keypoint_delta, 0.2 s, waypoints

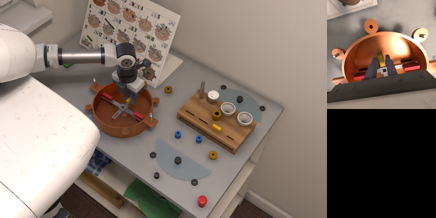R -117 1078 869, 0 100 0, 80 1 -60, 24. Base. Camera 1949, 0 80 61, 100 -1 0

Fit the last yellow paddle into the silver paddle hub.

R501486499500500501500500501
